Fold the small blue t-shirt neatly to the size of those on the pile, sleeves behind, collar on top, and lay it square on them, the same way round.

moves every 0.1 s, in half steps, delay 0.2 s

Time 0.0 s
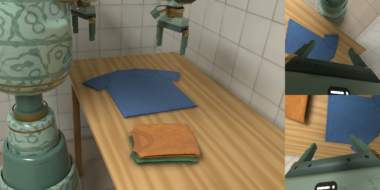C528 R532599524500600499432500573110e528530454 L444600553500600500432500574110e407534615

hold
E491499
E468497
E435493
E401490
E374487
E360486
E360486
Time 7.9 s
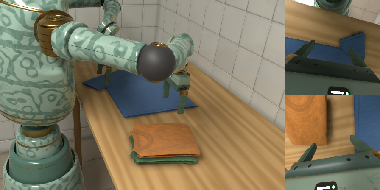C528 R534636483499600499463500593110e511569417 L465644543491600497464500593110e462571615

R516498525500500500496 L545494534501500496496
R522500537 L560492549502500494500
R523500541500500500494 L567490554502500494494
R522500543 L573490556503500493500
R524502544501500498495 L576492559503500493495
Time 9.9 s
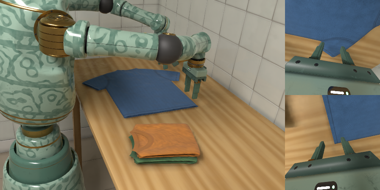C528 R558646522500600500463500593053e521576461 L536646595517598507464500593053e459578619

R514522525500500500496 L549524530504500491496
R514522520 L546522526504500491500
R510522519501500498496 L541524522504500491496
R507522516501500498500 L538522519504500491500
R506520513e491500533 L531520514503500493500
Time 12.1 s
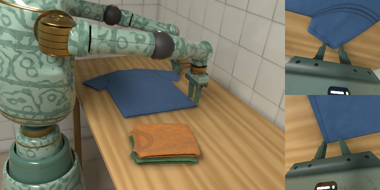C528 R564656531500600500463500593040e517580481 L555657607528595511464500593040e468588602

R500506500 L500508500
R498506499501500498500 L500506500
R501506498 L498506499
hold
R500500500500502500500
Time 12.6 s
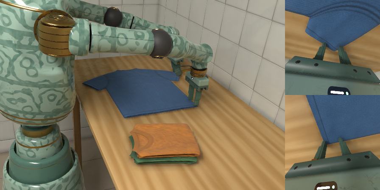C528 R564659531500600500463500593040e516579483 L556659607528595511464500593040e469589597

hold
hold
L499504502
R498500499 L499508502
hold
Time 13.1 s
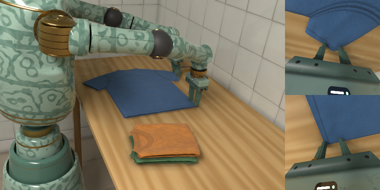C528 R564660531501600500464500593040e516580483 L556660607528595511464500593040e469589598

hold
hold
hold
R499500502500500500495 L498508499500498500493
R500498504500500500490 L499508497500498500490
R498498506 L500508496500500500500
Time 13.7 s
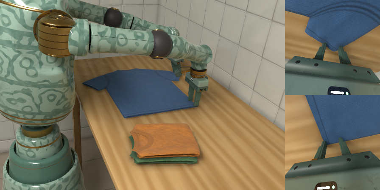C528 R564660531501600500464500593040e516580483 L556660607528595511464500593040e470590597

R498500506500500500495 L500508494500502500492
R498500506 L500508494
R498500506500500500495 L500508494500500500497
R498500506 L501508492
R499500504500500500495 L501508492499500502494
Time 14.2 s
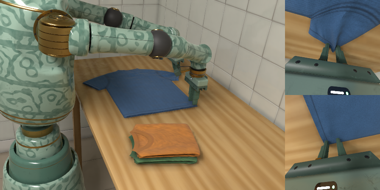C528 R564660532501600500464500593020e516580484 L556660607529595511464500593019e470590597

R499500504 L501508492
R499500504500500500495 L500508494500500500496
R498500506 L498508493
R498500506 L498508493500500500497
R500500506 L500508494
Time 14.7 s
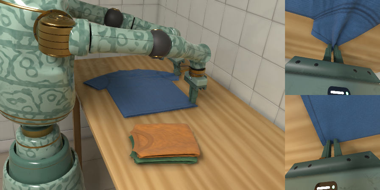C528 R563660533501600500464500593010e515580484 L557660605529595511463500593008e471590594

R499500504500500500490 L501508492
R499500504 L501508492
R499498504
L500508496
R499500502
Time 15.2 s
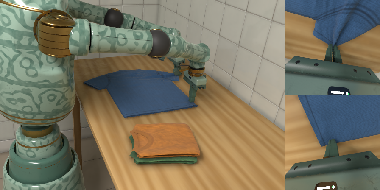C528 R563660535501600500464500593000e515581486 L557660604529595512463500593004e471590594

hold
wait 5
R503500499
hold
hold
hold
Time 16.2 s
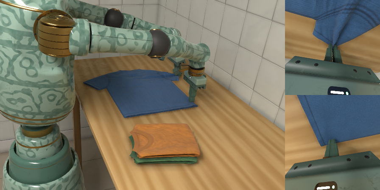C528 R563660535501600500464500593000e515581486 L557660604529595512463500593004e471590593

R500492500500504500510
R499486497500506500517
R500488494500506500500
R504494491500504500512
R504498489500504500500
R504500489500504500511
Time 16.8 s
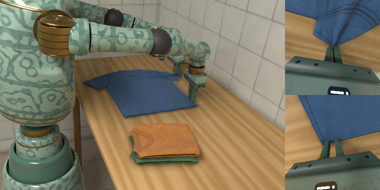C528 R563658534501600500468500595029e516579484 L557660604529595512463500593004e471590593

R504500489
R504502489500502500500
R503506493
R501512496
R500512500
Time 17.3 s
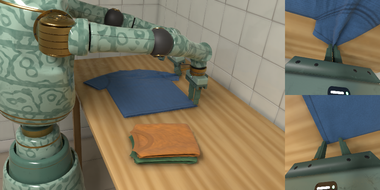C528 R564658531501600500470500595040e517578482 L557660604529595512463500593004e471590593

R500508500
R500506500
hold
R500504500
hold
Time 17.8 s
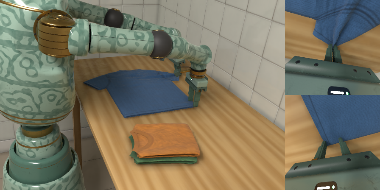C528 R564660531501600500470500595040e516580482 L557660604529595512463500593004e471590593

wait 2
R500504500
R500506500
hold
R500506500
hold
L499508497
R500506500501500503493
R499506502
R498506506500500500495
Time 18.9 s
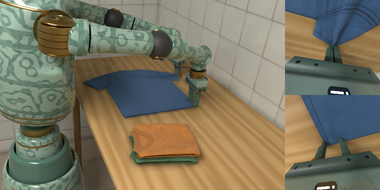C528 R564660531501600500470501595040e516580483 L557660604529595512463500593004e471590593

R497506507
R497506507500500500494
R498506506
R498506506502500501496
R498506506
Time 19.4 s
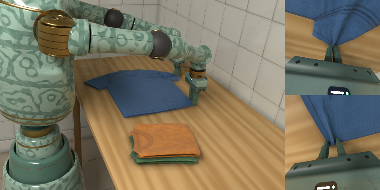C528 R564660532501600500470501595023e515581484 L557660604529595512463500593004e471590593

R498506506500500500494
R497506507
R498506506502500501496
R498506506
R498506506500500500497
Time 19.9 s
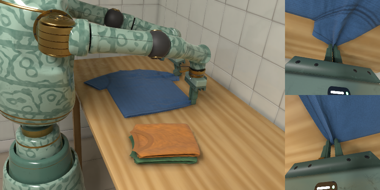C528 R563660533501600500470501595010e515581485 L557660604529595512463500593004e471590593

R495506507
R495504507
R498504506
R498504506
hold
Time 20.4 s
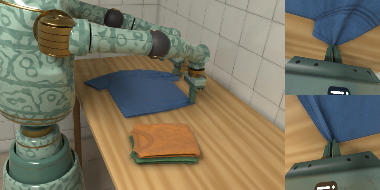C528 R563660534501600500470501595005e514581486 L557660604529595512463500593004e471590593

hold
R499504502
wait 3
R499494502501500498500 L497490497501500498500
R497482501502500494500 L496472499501500496500
R498474499503500493500 L494458500502500494500
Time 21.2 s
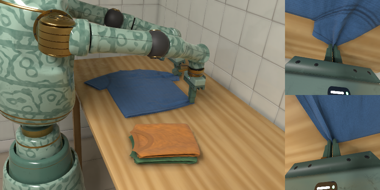C528 R562660535501600500470501595005e514581487 L557660604529595512463500593004e471590593

R495472496503500493500 L489452496502500494500
R491476495503498493500e511464472 L483450493503500493500
R489478496503498493500 L479452494503500493500
R487476495504498491500 L475452492503500493500e474466550
R485476494504498491500 L470454488502500494500
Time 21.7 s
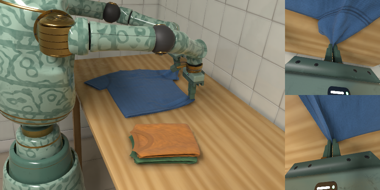C528 R562655535507600502470501595005e518574480 L555650603534593513463500593004e466585607

R482478491504500491500 L465454486502500494500
R479480492504500491500 L459456484503500493500
R478480491504498491500 L455460483503500493500
R476482491503498493500 L450464480503500493500
R475484488504498491500 L446468479503500493500
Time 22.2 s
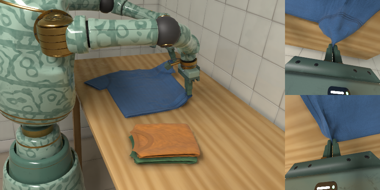C528 R558650533516599505469500595005e520565471 L547638600540590516463500593004e458577620

R472486489504498491500 L444474478503500493500
R470488488504500491500 L442480478503500493500
R470492488504500491500 L438486476505500493500
R471496487504498491500 L438492478505500491500
R469498486504498491500 L440498477504500491500e476492518
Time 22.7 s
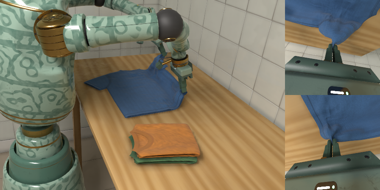C528 R551646530524597508468500595005e520559464 L533631594547587518463500593004e450572629

R470500488504498491500 L440506477503500493500
R472502489502498490500 L440512477503500493500
R474506490502500490500 L446518479503500493500
R474508490504500491500 L450522480505500493500
R478510489504498491500 L453526482505500493500
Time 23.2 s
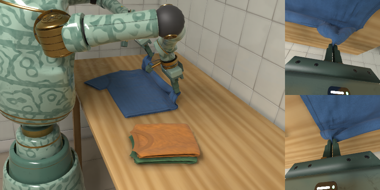C528 R543646527534593512466500594005e520555460 L515631588554581521464500593004e442572634

R480512490504498491500 L457528483503500493500
R482514491504498491500 L463532486503500493500
R483514493504500491500 L468534490503500493500
R488514493504500491500 L474536490505500493500
R489514496503498493500 L478536491505500493500
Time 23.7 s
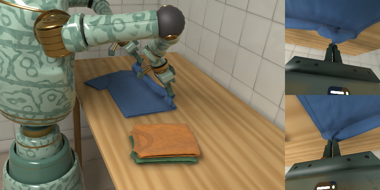C528 R538648525541590515465500594005e520556458 L505638584559577523464500593004e440577635

R493514497503498493500 L483536493502500494500
R493514497503500493500 L486536497502500494500e498528495
R494514498503500493500 L490536498502500494500e500524494
R496512499503498493500 L494532498502500494500e500522494
R498506499 L498518499e500514496
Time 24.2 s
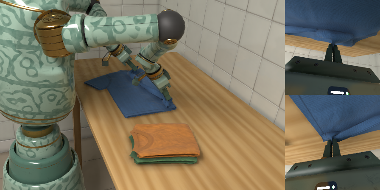C528 R535653524548586518465500593005e521560459 L499648582564573525464500593004e440587633

R500502500 Le501504498
L498500499
hold
hold
hold
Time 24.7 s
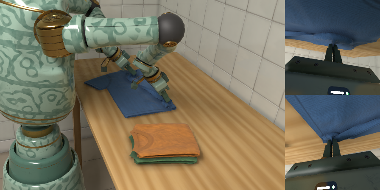C528 R535654524550584520464500593005e521561459 L499652582565571525464500593004e440589633

R502498501501502498500 L504496501502500494500
R506496502502504494500 L507494503504500491500
R507496503501504492500 L509494504504500489500
R510496502501504492500 L509494504505500487500
R512494502503506493500 L511494504506500485500
R512494502504506491500 L511494504506500485500
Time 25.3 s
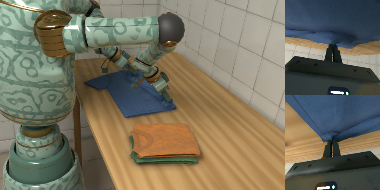C528 R537654524554582519466500594005e521561460 L501651582570566527464500593004e440590633

R511494504504506491500 L510492506508500486500
R511496504504506491500e498496516 L510492506508500486500
R509496504503506493500e496488520 L511494504506500485500
R509494504501504492500e495482530 L511494504505500487500
R508496501501504492500e495480530 L509494504504500489500e505504498
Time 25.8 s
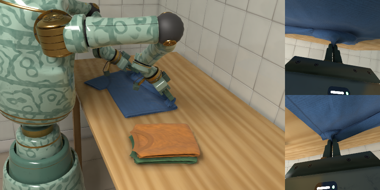C528 R540653525561577519471500596005e521561463 L504649584578555531464500593004e439593632

R508496501502504494500e492482531 L509494504504500491500
L506494502503500493500
hold
R500498500
hold
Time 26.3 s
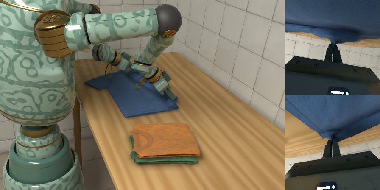C528 R542652525565574518474500597005e519557469 L506648585582547532464500593004e440594631

hold
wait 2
R500496500 L502488501
R500492500 L506476502
R502488501501500498500 L509468504
R504488501 L513466505
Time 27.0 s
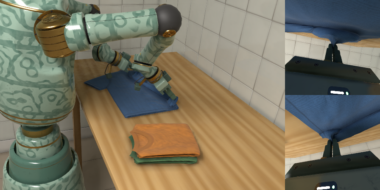C528 R542651526565574518474500596005e519557469 L506648585582547532464500593004e440594631

R506488502 L517464507e504472506
R507488503 L521462508
R509488504 L522464509
R509488504 L526468510
R511490504 L532468512
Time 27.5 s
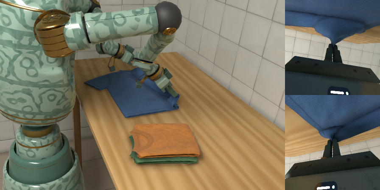C528 R543649526565574518474500596005e519555469 L510639586582547532464500593004e440588633

R511492504 L532474512e508472501
R512492502 L534476513
R511492504 L532480512
R511494504 L530482512
R509496504 L526486510498500499500
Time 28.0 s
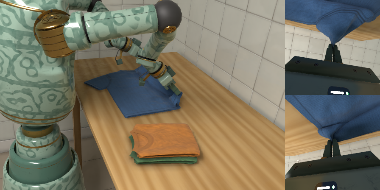C528 R547646527565574518474500597005e519553468 L519631590582547532464500593004e442581633

L515492506
hold
L500498500
hold
hold
